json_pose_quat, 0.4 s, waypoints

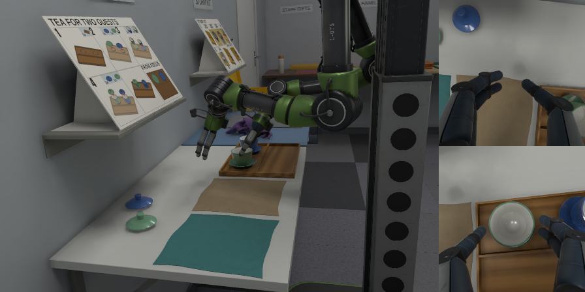R 366 -142 81, 53 -1 -85, -2 -100 0, 88, tips 0 -53 145, 12 53 147, -12 52 147. L 464 48 128, 38 1 -92, 0 -100 -1, 32, tips 0 25 145, 12 -24 146, -12 -24 147. Base. Camera 93 1190 511, 26 -92 -29, -97 -25 -7
{"right": {"position": [0.366, -0.142, 0.081], "rotation": [0.003, 0.961, -0.010, 0.276], "gripper": 0.088, "thumb": [0.000, -0.053, 0.145], "index": [0.012, 0.053, 0.147], "middle": [-0.012, 0.052, 0.147]}, "left": {"position": [0.464, 0.048, 0.128], "rotation": [0.006, -0.981, 0.001, -0.196], "gripper": 0.032, "thumb": [0.000, 0.025, 0.145], "index": [0.012, -0.024, 0.146], "middle": [-0.012, -0.024, 0.147]}, "base": [0.000, 0.000, 0.000]}

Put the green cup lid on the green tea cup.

{"right": {"position": [0.289, -0.171, 0.098], "rotation": [0.029, 0.952, -0.111, 0.284], "gripper": 0.075, "thumb": [0.000, -0.046, 0.145], "index": [0.012, 0.047, 0.147], "middle": [-0.012, 0.046, 0.147]}, "left": {"position": [0.499, 0.148, 0.109], "rotation": [0.037, -0.976, -0.006, -0.214], "index": [0.012, -0.024, 0.147]}}
